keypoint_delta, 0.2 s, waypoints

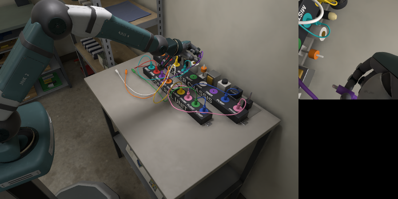R 186 503 764, 83 54 -14, 18 -3 98, 1, tips 18 35 106, 20 56 108, 6 45 62. Base. Camera 1537, -5 69 72, 100 8 0

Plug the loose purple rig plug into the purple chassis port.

R559540464508482493507484484t502520488i503480486m500500500 B500500500
